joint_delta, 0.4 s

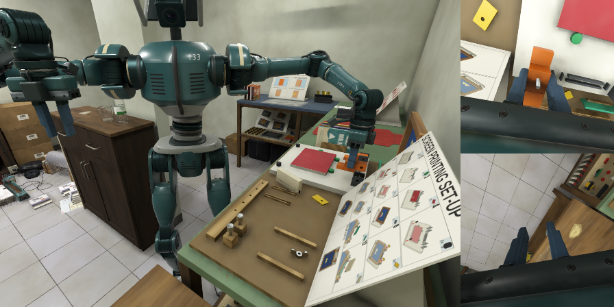R joints 95 63 -75 122 -78 104 -120, 367 -254 294, 1 0 -100, -1 100 0, 29. L joints 67 101 -85 99 -88 72 -134, 298 568 120, 1 -1 -100, -76 65 -1, 29. Torso joints 475. Base. Camera 885 87 450, -90 10 -42, 12 99 -1

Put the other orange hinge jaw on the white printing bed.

R501500500499501501500500 L478508492481509475468472 B500500500
